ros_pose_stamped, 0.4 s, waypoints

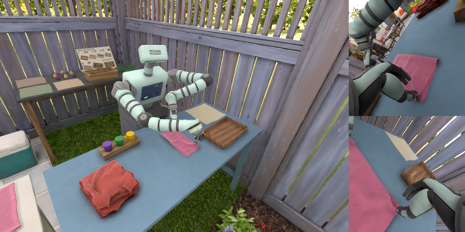R 614 31 52, 0 0 -100, -17 98 0, 27, tips 13 20 104, 18 59 105, 4 59 105. L 378 14 52, 0 0 -100, -92 38 0, 26, tips 13 -20 105, 18 -59 105, 3 -59 106. Base. Camera 1148 -670 775, -63 57 -53, 65 76 4
right_pose: {position: {x: 0.6138, y: 0.0307, z: 0.0517}, orientation: {x: -0.087, y: 0.996, z: 0.002, w: 0.002}}
right_gripper: {position: 0.0266}
right_thumb: {thumb_x: 0.0129, thumb_y: 0.0199, thumb_z: 0.1044}
right_index: {index_x: 0.0180, index_y: 0.0590, index_z: 0.1051}
right_middle: {middle_x: 0.0035, middle_y: 0.0592, middle_z: 0.1052}
left_pose: {position: {x: 0.3779, y: 0.0144, z: 0.0516}, orientation: {x: 0.555, y: -0.832, z: -0.001, w: 0.002}}
left_gripper: {position: 0.0264}
left_thumb: {thumb_x: 0.0127, thumb_y: -0.0198, thumb_z: 0.1046}
left_index: {index_x: 0.0180, index_y: -0.0590, index_z: 0.1052}
left_middle: {middle_x: 0.0031, middle_y: -0.0585, middle_z: 0.1055}
base: {forward: 0.0000, left: 0.0000, turn_left: 0.000}

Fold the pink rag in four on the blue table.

right_pose: {position: {x: 0.6126, y: -0.0274, z: 0.1122}, orientation: {x: -0.024, y: 1.000, z: -0.001, w: 0.001}}
right_thumb: {thumb_x: 0.0129, thumb_y: 0.0200, thumb_z: 0.1044}
right_index: {index_x: 0.0177, index_y: 0.0593, index_z: 0.1051}
right_middle: {middle_x: 0.0034, middle_y: 0.0591, middle_z: 0.1054}
left_pose: {position: {x: 0.4089, y: 0.0437, z: 0.1118}, orientation: {x: 0.405, y: -0.914, z: 0.000, w: 0.004}}
left_thumb: {thumb_x: 0.0129, thumb_y: -0.0196, thumb_z: 0.1045}
left_index: {index_x: 0.0180, index_y: -0.0584, index_z: 0.1059}
left_middle: {middle_x: 0.0032, middle_y: -0.0586, middle_z: 0.1055}
base: {forward: 0.0000, left: 0.0001, turn_left: 0.000}
